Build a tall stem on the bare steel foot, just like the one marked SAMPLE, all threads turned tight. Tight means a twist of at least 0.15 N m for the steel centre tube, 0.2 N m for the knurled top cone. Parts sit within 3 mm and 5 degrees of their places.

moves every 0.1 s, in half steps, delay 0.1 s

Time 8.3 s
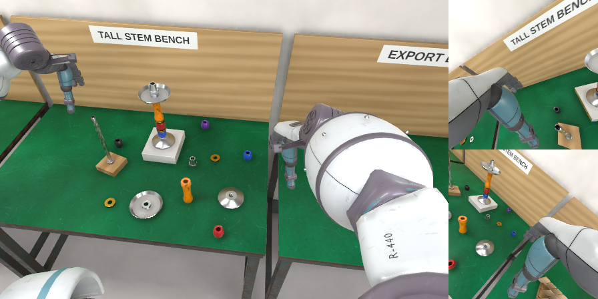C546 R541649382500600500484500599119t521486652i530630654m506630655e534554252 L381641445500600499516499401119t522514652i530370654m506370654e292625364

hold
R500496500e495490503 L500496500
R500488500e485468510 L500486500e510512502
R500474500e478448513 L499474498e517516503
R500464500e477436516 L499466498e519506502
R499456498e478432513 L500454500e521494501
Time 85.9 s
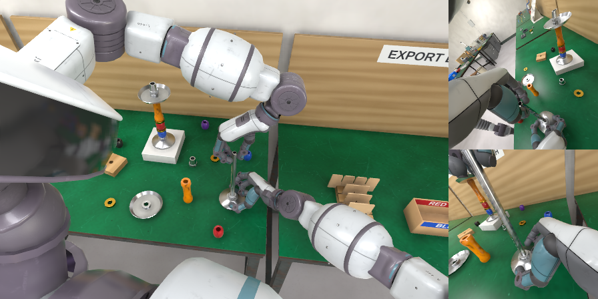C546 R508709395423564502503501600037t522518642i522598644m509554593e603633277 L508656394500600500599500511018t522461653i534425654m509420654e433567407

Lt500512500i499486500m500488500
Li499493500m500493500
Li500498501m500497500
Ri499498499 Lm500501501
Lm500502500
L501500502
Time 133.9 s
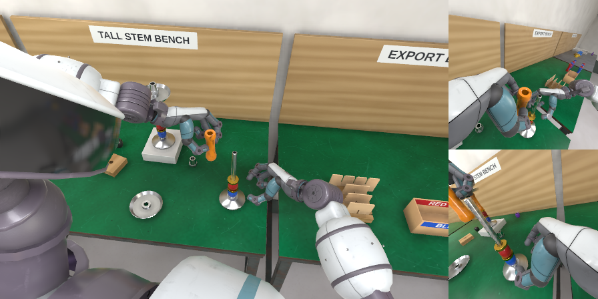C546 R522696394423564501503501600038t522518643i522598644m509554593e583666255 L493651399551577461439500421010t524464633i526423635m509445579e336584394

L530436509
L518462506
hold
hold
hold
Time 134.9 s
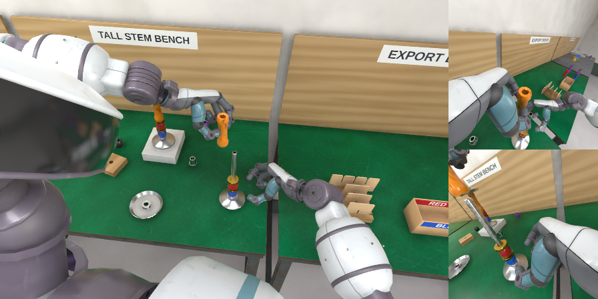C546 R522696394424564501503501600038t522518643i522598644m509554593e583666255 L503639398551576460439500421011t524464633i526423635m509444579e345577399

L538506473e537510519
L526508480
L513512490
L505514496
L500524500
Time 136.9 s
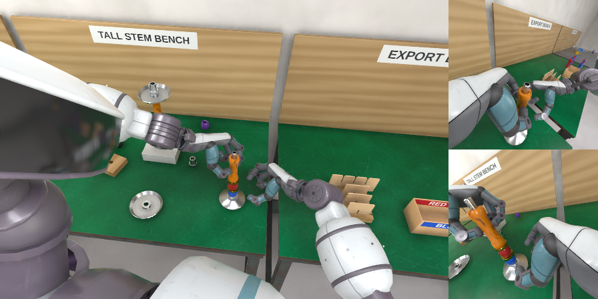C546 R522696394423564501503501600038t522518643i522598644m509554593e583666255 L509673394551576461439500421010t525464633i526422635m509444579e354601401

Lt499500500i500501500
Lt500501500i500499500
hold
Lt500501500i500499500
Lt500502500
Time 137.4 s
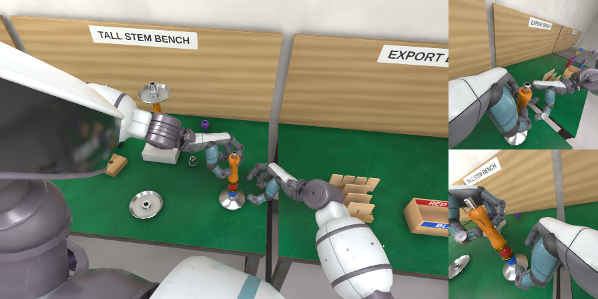C546 R522696394423564501503501600038t522518643i522598644m509554593e583666255 L509673394551576461439500421012t525465633i526421635m509444579e354601401

Lt500506500i499495499m500500501
Lt500509500i499489499m500501506
Lt499510502i498488500m500500507
Lt499505500i499492500m500500507
Lm500500507
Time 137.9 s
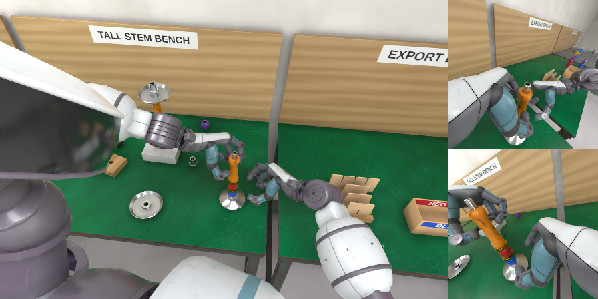C546 R522696394424564501503501600038t522518643i522598644m509554593e583666255 L509673394551576461439500421029t524476634i525409635m509445586e354601401

Lt500499499m500501506
Lm500501505
L498500501
L496500502
L497500503
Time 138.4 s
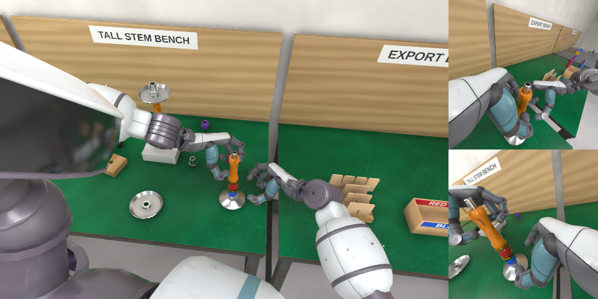C546 R522696394423564501503501600038t522518643i522598644m509554593e583666255 L508673394551576461439500421028t524475633i525408635m509446593e353601401

L492496508
L484490513
L474480520
L464474527
L462472529
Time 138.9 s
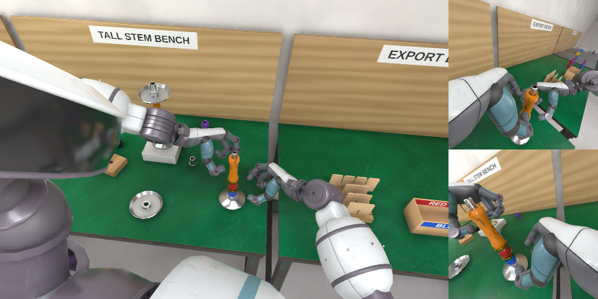C546 R522696394423564501503501600038t522518643i522598644m509554593e583666255 L503669399551576461439500421028t524475633i525408635m509446593e348596399

L470478522
L482486514
L493494505
hold
hold
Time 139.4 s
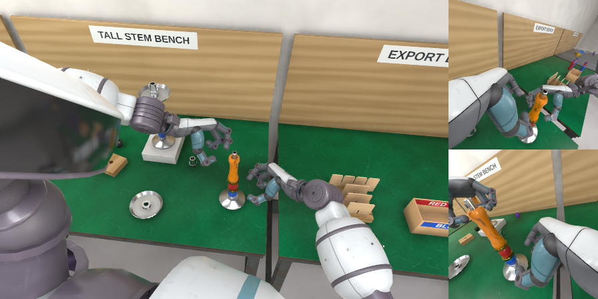C546 R522696394423564501503501600038t522518643i522598644m509554593e583666255 L499666402551576461439500421028t524475633i525408635m509446593e344591398

hold
Lt500501501i500499502m500500501
Lt500506510i500491512m499498514
Lt500519518i502477519m498488538
Lt502531517i506469515m499454556
Lt499531509i508475507m501429546
Lt498519502i507489502m502437523
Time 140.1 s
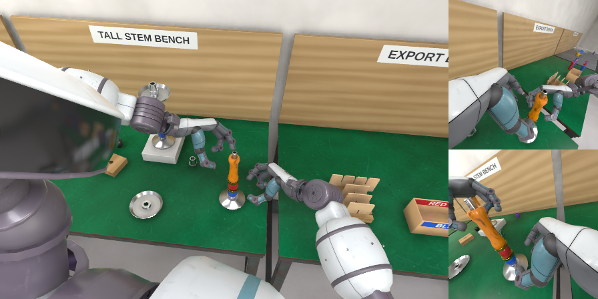C546 R522696394423564501503501600038t522518643i522598644m509554593e583666255 L499666402551576461439500421079t525500652i528379654m507421643e344591398

Lt497507499i504497500m502468502
Lt498503499i502498499m501488499
Li501497499
hold
L496502500501500502500t500498500i500497499m500501500
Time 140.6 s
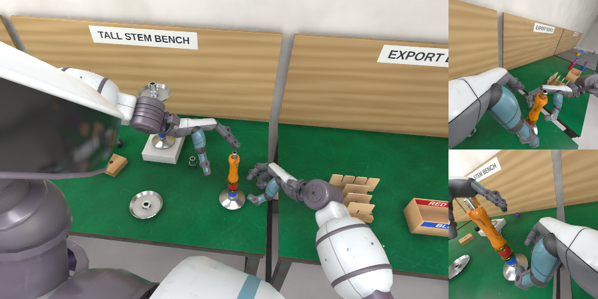C546 R522696394424564501503501600038t522518643i522598644m509554593e583666255 L498666402551576461439500421119t522514652i533375655m509371654e344591398

L483508496502504506500t500498501m500501500e496480500
L467514490506508508500e488468497
L445524484513514514500
L429532481517518519500
L420536480519520520500
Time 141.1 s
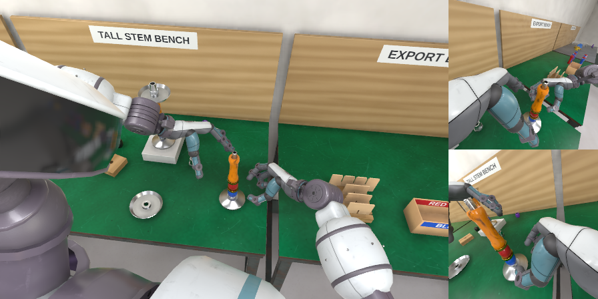C546 R522696394423564501503501600038t522518643i522598644m509554593e583666255 L491670400544581462435500424119t522512652i533374655m509371654e342586397

L416538477519522520500
L416538477519522520500
L418538476519522520500e457494471
L418538476521520519500e446518460
L417538475522520517500e442520455
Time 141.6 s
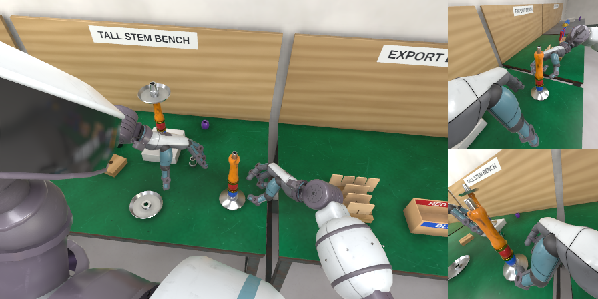C546 R522696394423564501503501600038t522518643i522598644m509554593e583666254 L466681394520594474420500440119t522512652i533374655m509371654e327582387

L415538474522522517500e443516453
L415540475522522517500e443522448
L420538476523520514500
L425536478523518512500e448520444
L442528481517514508500e457520451
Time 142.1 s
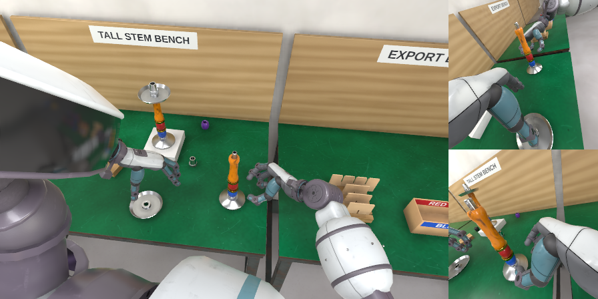C546 R522696394423564501503501600038t522518643i522598644m509554593e583666255 L443692388504600493410501456119t522512652i533374655m509371654e312588373

L460518489509508507500
L482508494504504505500
hold
L501502502500500500500
hold
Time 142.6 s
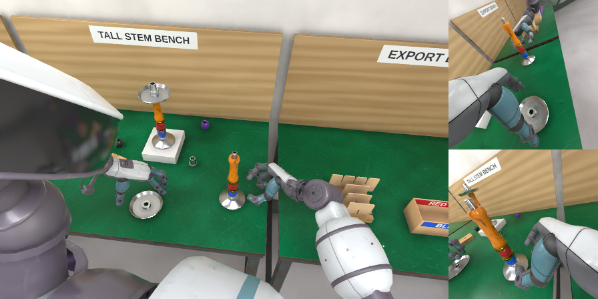C546 R522696394424564501503501600038t522518643i522598644m509554593e583666255 L435695386500600500408500462119t522512652i533374655m509371654e308589369

L500500500
L500502500
L501518502
L499536503
L499548503
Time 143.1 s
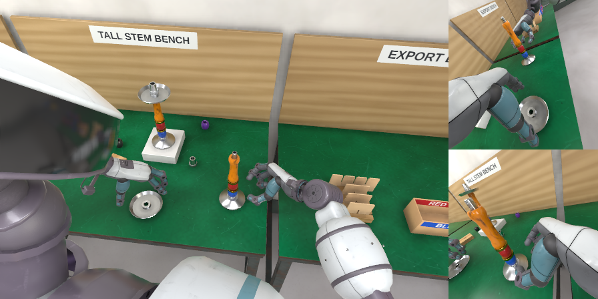C546 R522696394424564501503501600038t522518643i522598644m509554593e583666255 L435697387500600500408500462119t522512652i533374655m509371654e309591370

L501550502
L500540500
L500528500
L500522500
L500518500
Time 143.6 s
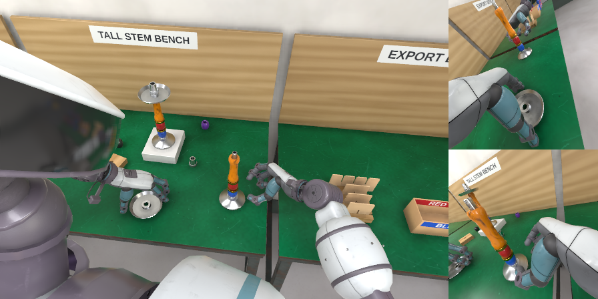C546 R522696394424564501503501600038t522518643i522598644m509554593e583666255 L435708387500600500408500461119t522512652i533374655m509371654e312595372

L500510500
hold
hold
L500504500t500495501i501500500m500503501
L500500500t500492501i500503500m500506501
Li500502500
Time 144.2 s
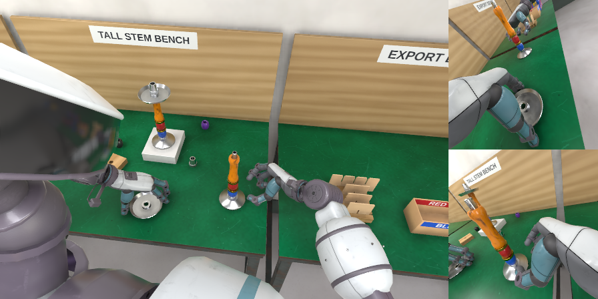C546 R522696394423564501503501600038t522518643i522598644m509554593e583666255 L435709387501600501408501461116t522510653i534375655m509372654e312596372

Lt500494500i500500499m500505500
L497502499t499500500i500493498m500505500
hold
Lm500505500
Lm500506500
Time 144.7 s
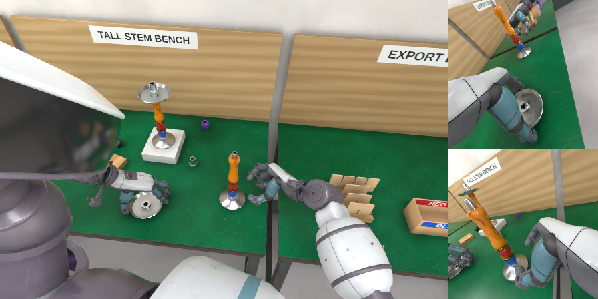C546 R522696394423564501503501600038t522518643i522598644m509554593e583666255 L435709387501600500408501461111t521506653i533374655m509376654e312596372

hold
Lm500501501
Lt500493501i500502501m500504501
Lt501486502i500505502m500507501
Lt501482502i500508502m500510500
Lt500485502
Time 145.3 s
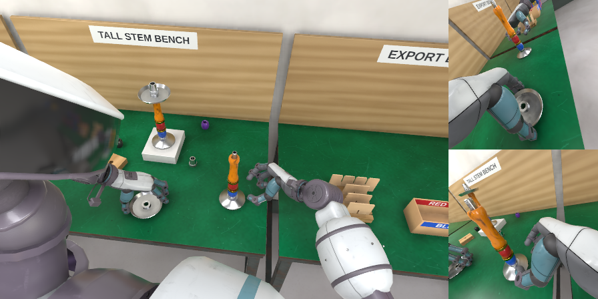C546 R522696394424564501503501600038t522518643i522598644m509554593e583666255 L435709387501600500408501461105t521502654i533376656m509377654e312596372

Lm500511500
Lt500485502i500503501
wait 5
L500500500
L503484501
L508464503e499480503
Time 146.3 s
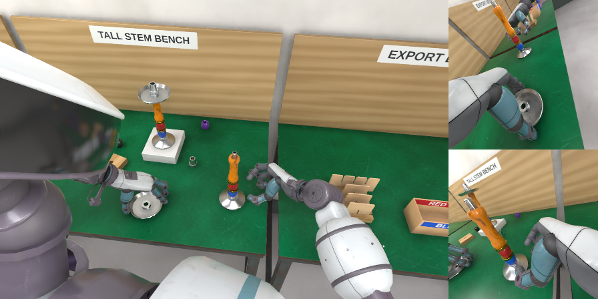C546 R522696394423564501503501600038t522518643i522598644m509554593e583666255 L435709387500600500408500461104t521502654i534378656m509378654e312596372

L526442510e507474512
L546430515e522476525
L563426521
L570426522
L572424526
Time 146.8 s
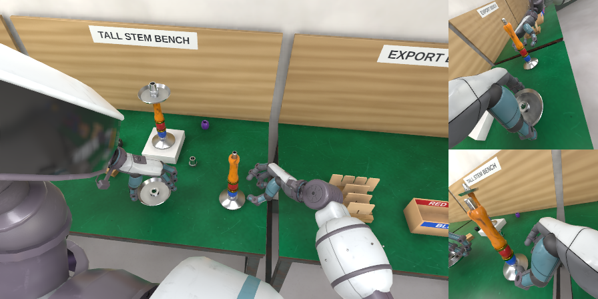C546 R522696394423564501503501600038t522518643i522598644m509554593e583666255 L448690391500600500408500461104t521502654i534378656m509378654e318589379

L572424526e554468549
L572424526e557466547
L574424525e561464546
L574424525e558460543
L574424525e563462540
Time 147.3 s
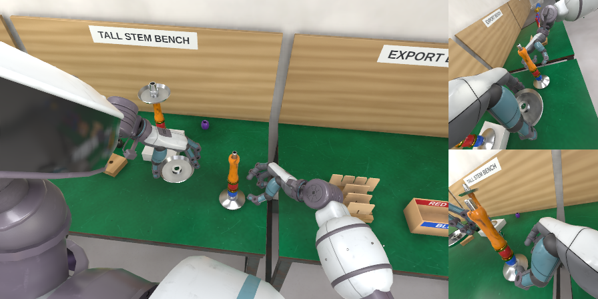C546 R522697394423564501503501600038t522518643i522598644m509554593e583666255 L467670398500600500408500462104t521502654i534378656m509378654e333580392

L572424526e559460536
L572424526e564458533
L574426525e564458531
L576430524e565460529
L579438527e573462528
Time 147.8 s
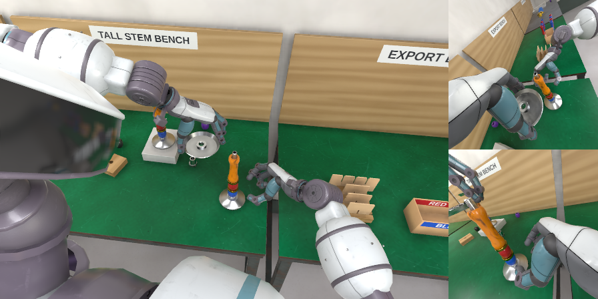C546 R522697394423564501503501600038t522518643i522598644m509554593e583666255 L487650405499600499408499461104t521502654i534378656m509378654e351569401

L580448529e572468526
L561484521e557492521
L539508514501500497500e540504513
L517510508e518504506
Le503502501
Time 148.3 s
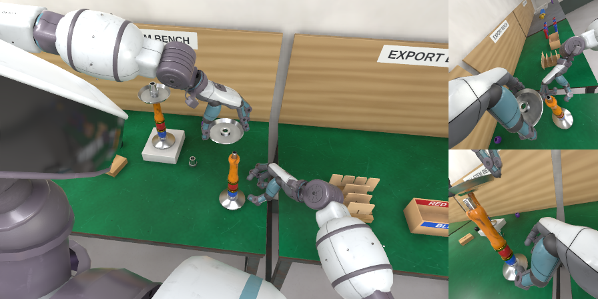C546 R522696394423564501503501600038t522518643i522598644m509554593e583665255 L502646410500600500408500462104t521502654i534378656m509378654e365565406

hold
hold
L506500484
L513502468
L517502458
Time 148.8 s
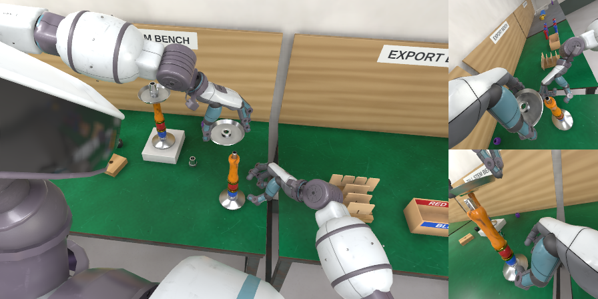C546 R522696394424564501503501600038t522518643i522598644m509554593e583666255 L503646407501600500408501462104t521502654i534378656m509378654e365566406

L518502451
L519504448
L518504451
L514506466
L508510479e519498503
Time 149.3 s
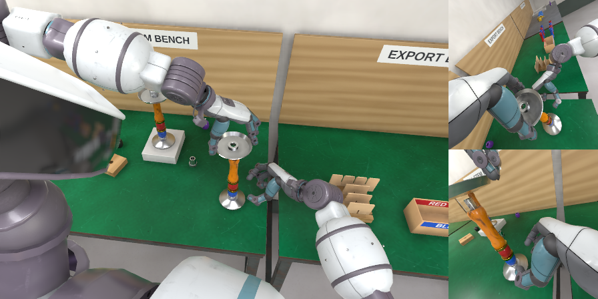C546 R522696394424564501503501600038t522518643i522598644m509554593e583666255 L507647395501600500408501462104t521502654i534378656m509378654e371567408

L502516490498500501500e512500502
L501516497
L500520500
L500518500
L500516500
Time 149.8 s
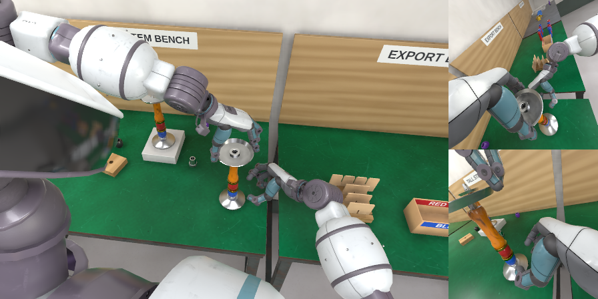C546 R522696394423564501503501600038t522518643i522598644m509554593e583665255 L508651394500600499408500461104t521502654i534378656m509378654e373568408

L500516500
Lt499486501i499503501
hold
hold
L500500500
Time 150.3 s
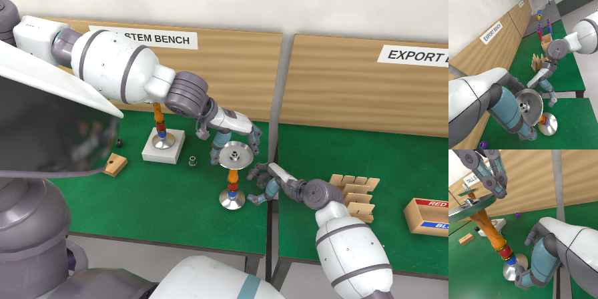C546 R522696394424564501503501600038t522518643i522598644m509554593e583665255 L508654394500600499408500462104t521502654i533378656m509379654e373571409

R498502501 Lt500489501i500502500m501508500
R489510500 Lt500496500i500501500m500503500
R478518499 Lt500500501i500499500m500499500
R467526499 Lt500500501
R461530500 L498498501i500497499m500498500
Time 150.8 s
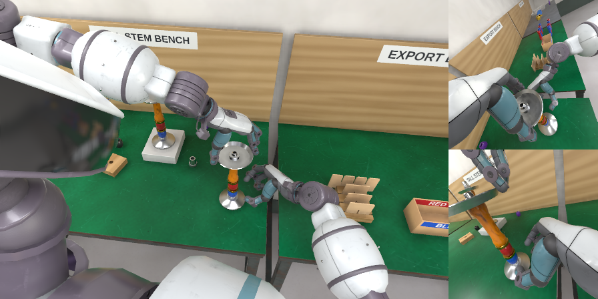C546 R519699394423564501503501600038t522518643i522598644m509554593e582667255 L508654394500600500408500462107t521505654i533379656m509378654e373571409

R458532498 L498498501t501500500
R461532500 L500494500t500502500m500497500
R471526499 L500476500t500504499m500496500
R483520501 L500458500i500497499
R493516499 L499450498t500503499i500495499m500497500e496464495
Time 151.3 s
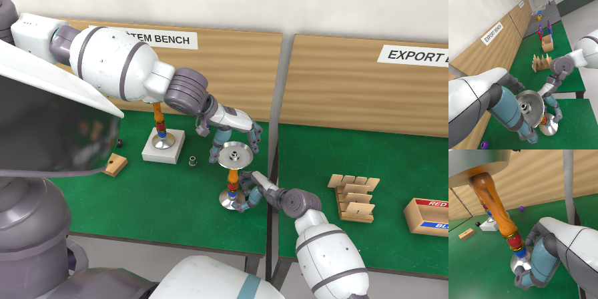C546 R510707393423564501503501600038t522518643i522598644m509554593e577672255 L508650394500600500408500461110t521507654i533380656m509374654e373570409

R496518500 L499456498t501503499i500493498m500498500
R498518501 L500472500t501503499i500493498
R497520499 Li500495498
Lt500502500
Li501499500
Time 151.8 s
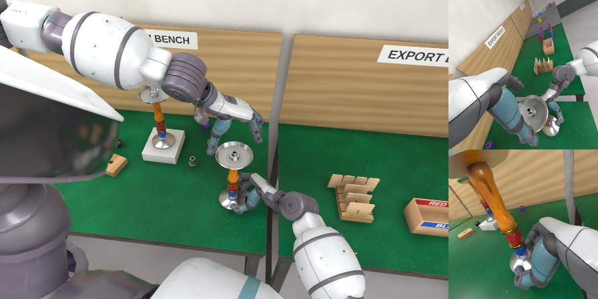C546 R509709394423564503503499600037t523518643i524598643m509554593e575673255 L507643393500600500408500461119t521512652i533374655m509372654e372564408

hold
Ri497500501
Li500499500
Rt499500499
Rt498501499i496501501 L502500504
